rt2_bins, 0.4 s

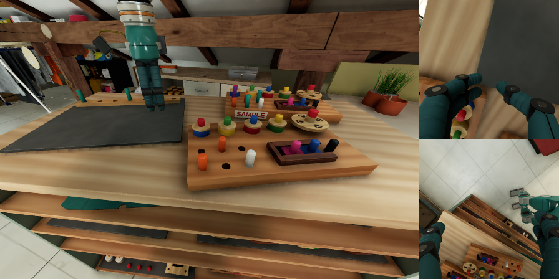R 360 -294 335, 0 1 -100, -98 21 0, 126, tips 0 -75 146, 12 74 147, -12 74 147. L 311 398 107, -2 0 -100, 43 90 -1, 20, tips 0 19 146, 12 -18 146, -12 -18 146. Base. Head 46 36. Camera 169 63 239, 56 58 -59, 72 -70 0

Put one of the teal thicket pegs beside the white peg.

0 128 128 128 128 128 128 0 128 128 128 128 128 128 128 128 128 135 202 130 128 127 115 214 128 128 128 128 128 128 128 128 128 128 128 128 128 128
